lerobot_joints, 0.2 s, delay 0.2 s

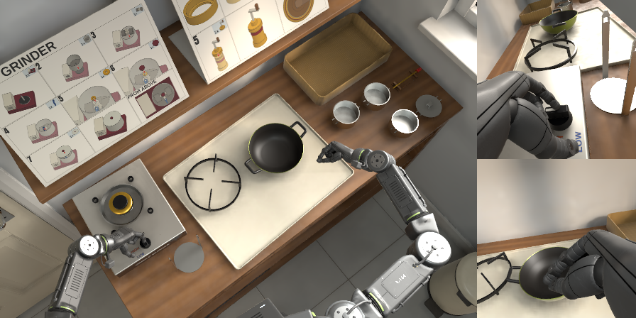R joints 71 74 -79 80 139 -44 -4, 564 -358 220, 0 77 -64, 100 0 1, 0, tips 8 38 103, 18 38 103, 5 37 58, -8 35 51, -18 34 47. L joints 78 67 -97 87 133 -54 -43, 480 280 114, -31 -28 -91, -65 76 -2, 28, tips 12 -10 105, 14 -66 105, 5 -37 62, -8 -34 55, -18 -33 50. Torso joints 786. Base. Camera 76 48 1629, 37 -10 -92, -28 -96 -1
{"right_j1.pos": 70.9, "right_j2.pos": 74.3, "right_j3.pos": -78.5, "right_j4.pos": 80.0, "right_j5.pos": 139.2, "right_j6.pos": -43.9, "right_j7.pos": -4.1, "right_grip.pos": 0, "right_thumb_x.pos": 8.0, "right_thumb_y.pos": 38.3, "right_thumb_z.pos": 103.3, "right_index_x.pos": 17.7, "right_index_y.pos": 37.5, "right_index_z.pos": 103.1, "right_middle_x.pos": 5.2, "right_middle_y.pos": 37.0, "right_middle_z.pos": 57.6, "right_ring_x.pos": -8.1, "right_ring_y.pos": 34.8, "right_ring_z.pos": 51.3, "right_little_x.pos": -18.2, "right_little_y.pos": 34.0, "right_little_z.pos": 46.5, "left_j1.pos": 78.0, "left_j2.pos": 67.2, "left_j3.pos": -97.4, "left_j4.pos": 87.1, "left_j5.pos": 132.6, "left_j6.pos": -53.8, "left_j7.pos": -42.7, "left_grip.pos": 35, "left_thumb_x.pos": 12.4, "left_thumb_y.pos": -10.4, "left_thumb_z.pos": 104.6, "left_index_x.pos": 13.7, "left_index_y.pos": -66.1, "left_index_z.pos": 104.8, "left_middle_x.pos": 5.3, "left_middle_y.pos": -36.5, "left_middle_z.pos": 62.3, "left_ring_x.pos": -8.4, "left_ring_y.pos": -34.2, "left_ring_z.pos": 55.1, "left_little_x.pos": -17.8, "left_little_y.pos": -32.9, "left_little_z.pos": 49.8, "t1.pos": 786.1, "forward.pos": 0.0, "left.pos": 0.0, "turn_left.pos": 0.0}

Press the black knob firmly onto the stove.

{"right_j1.pos": 71.2, "right_j2.pos": 73.8, "right_j3.pos": -78.6, "right_j4.pos": 79.4, "right_j5.pos": 138.9, "right_j6.pos": -44.1, "right_j7.pos": -3.8, "right_grip.pos": 0, "right_thumb_x.pos": 11.1, "right_thumb_y.pos": 38.0, "right_thumb_z.pos": 104.1, "right_index_x.pos": 17.2, "right_index_y.pos": 37.3, "right_index_z.pos": 103.6, "right_middle_x.pos": 5.2, "right_middle_y.pos": 36.7, "right_middle_z.pos": 58.4, "right_ring_x.pos": -8.1, "right_ring_y.pos": 34.9, "right_ring_z.pos": 51.2, "right_little_x.pos": -18.0, "right_little_y.pos": 34.1, "right_little_z.pos": 46.5, "left_j1.pos": 76.7, "left_j2.pos": 66.1, "left_j3.pos": -97.8, "left_j4.pos": 85.7, "left_j5.pos": 132.4, "left_j6.pos": -53.4, "left_j7.pos": -43.4, "left_grip.pos": 37, "left_thumb_x.pos": 12.2, "left_thumb_y.pos": -10.5, "left_thumb_z.pos": 104.6, "left_index_x.pos": 10.1, "left_index_y.pos": -69.8, "left_index_z.pos": 105.7, "left_middle_x.pos": 5.3, "left_middle_y.pos": -36.5, "left_middle_z.pos": 62.4, "left_ring_x.pos": -8.4, "left_ring_y.pos": -34.2, "left_ring_z.pos": 55.1, "left_little_x.pos": -18.0, "left_little_y.pos": -33.4, "left_little_z.pos": 49.4, "t1.pos": 785.2, "forward.pos": 0.0, "left.pos": -0.1, "turn_left.pos": 0.0}
